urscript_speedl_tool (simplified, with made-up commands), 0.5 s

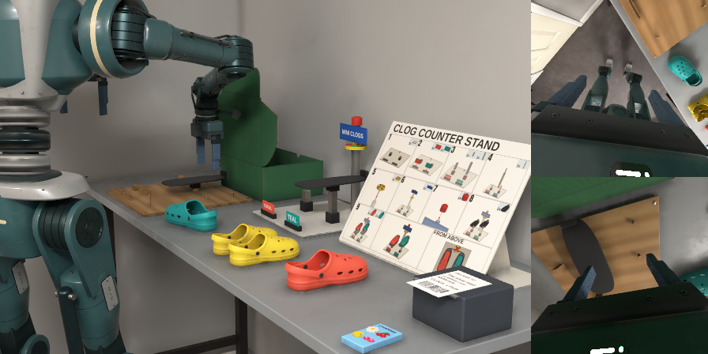R -164 389 2033, -1 100 0, 48 1 -88, 90. L -464 217 1862, 0 100 0, 92 0 -38, 110. Base. Camera 1294, 0 21 98, 100 1 0

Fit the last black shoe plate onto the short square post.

right: speedl(in_tool([-0.016, -0.132, 0.035, 0.00, -0.01, -0.02]), a=5)
right: rq_move(46)
left: speedl(in_tool([0.000, 0.000, 0.000, 0.00, 0.00, 0.00]), a=5)
left: rq_move(0)
set_base([0.000, 0.000, 0.000])
